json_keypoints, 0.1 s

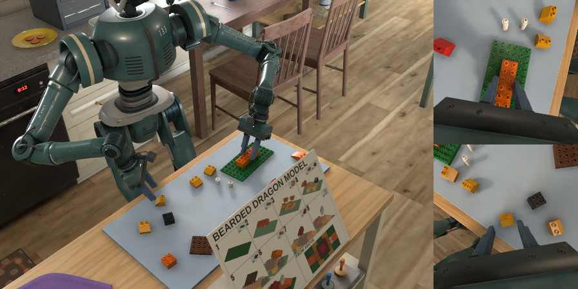R 410 -198 62, 23 35 -91, 83 -56 -1, 47. L 441 165 43, 11 -41 -90, -97 -26 0, 30. Base. Camera 1428 -638 1088, -65 44 -62, 59 81 -4
{"right": {"points": [381.9, -240.4, 171.2, 382.0, -179.3, 62.6, 437.7, -217.2, 62.2]}, "left": {"points": [428.3, 214.7, 151.1, 417.1, 158.4, 42.7, 465.7, 171.5, 42.6]}, "base": [0.0, 0.0, 0.000]}

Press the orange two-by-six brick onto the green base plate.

{"right": {"points": [381.8, -240.4, 171.3, 382.0, -179.3, 62.7, 437.7, -217.2, 62.3]}, "left": {"points": [427.7, 214.8, 148.4, 430.6, 162.4, 40.0, 451.3, 167.9, 39.9]}}
